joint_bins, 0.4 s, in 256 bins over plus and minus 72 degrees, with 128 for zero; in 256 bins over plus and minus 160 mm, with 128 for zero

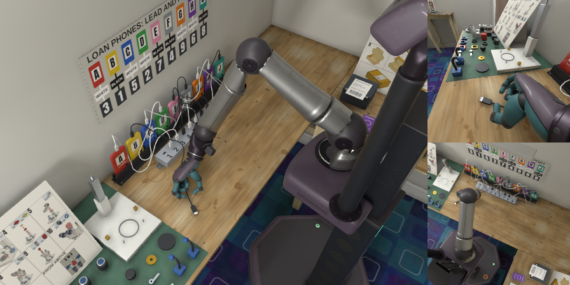R joints -23 57 5 100 -101 -43 79, 376 347 38, -49 20 -85, 38 93 0, 14, tips 17 27 107, 17 68 108, 6 44 75, -10 40 66, -21 39 60. Torso joints 685. Base. Camera -175 811 1168, 45 -47 -76, -72 -69 0

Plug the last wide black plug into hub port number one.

128 134 134 132 143 136 113 37 128 128 128 128 128 128 128 128 128 128 128 128 128 128 128 128 128 128 128
